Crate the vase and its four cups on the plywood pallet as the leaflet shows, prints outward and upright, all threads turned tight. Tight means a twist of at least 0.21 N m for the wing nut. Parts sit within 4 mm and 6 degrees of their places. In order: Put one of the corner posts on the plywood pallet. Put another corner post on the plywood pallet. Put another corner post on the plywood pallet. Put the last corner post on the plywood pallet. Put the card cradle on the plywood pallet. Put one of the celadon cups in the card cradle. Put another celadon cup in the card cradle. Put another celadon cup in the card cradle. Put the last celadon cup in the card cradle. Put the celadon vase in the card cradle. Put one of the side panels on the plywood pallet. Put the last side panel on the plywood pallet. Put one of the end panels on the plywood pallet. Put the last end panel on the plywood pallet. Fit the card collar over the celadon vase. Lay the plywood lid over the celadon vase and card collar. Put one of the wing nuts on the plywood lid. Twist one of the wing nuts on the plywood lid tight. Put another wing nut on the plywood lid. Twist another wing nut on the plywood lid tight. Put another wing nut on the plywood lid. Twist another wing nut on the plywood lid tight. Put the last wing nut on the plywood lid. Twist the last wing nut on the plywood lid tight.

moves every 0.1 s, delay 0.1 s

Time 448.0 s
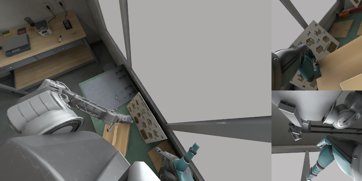C569 R541575222532429562469430436096t515488623i521606624m504606625r487607622e504633125 L477701256497600501401496511006t518468606i518438608m506456575r490460566e379616293 E545569

L500499500499543500500
L501499500499543500500
L501500500500543500500
L501500499500545500500t499500500
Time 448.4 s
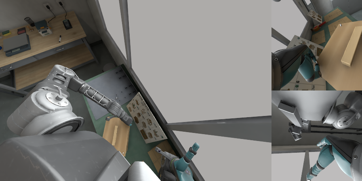C569 R541575222532429562469430436096t515488623i521606624m504606625r487607622e504633125 L477701256498600503430496571006t518468606i518438608m506456574r490460566e395609315 E545569

L500500499500546500500i500502500
L500500499499551500500
L500500498499558501500
L500499498500563501500
